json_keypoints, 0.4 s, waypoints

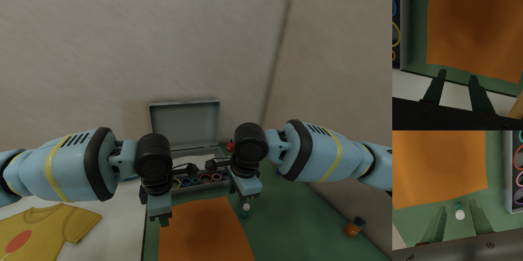R 499 -166 892, 7 0 -100, 99 10 7, 39. L 477 45 890, 6 0 -100, -99 -8 -6, 39. Base. Head -7 28. Camera 225 -11 1275, 88 -11 -47, -12 -99 0
{"right": {"points": [490.8, -166.2, 1011.9, 469.8, -169.3, 890.1, 528.3, -163.6, 894.2]}, "left": {"points": [469.5, 44.1, 1009.4, 448.0, 42.3, 887.8, 506.3, 47.0, 891.5]}, "base": [0.0, 0.0, 0.000], "head": [-0.125, 0.484]}

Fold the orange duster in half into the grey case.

{"right": {"points": [459.2, -167.0, 1006.2, 431.8, -170.3, 885.8, 490.5, -164.6, 886.7]}, "left": {"points": [438.4, 47.0, 1002.9, 409.7, 44.6, 882.8, 468.1, 49.3, 883.0]}, "base": [0.0, 0.1, 0.000]}
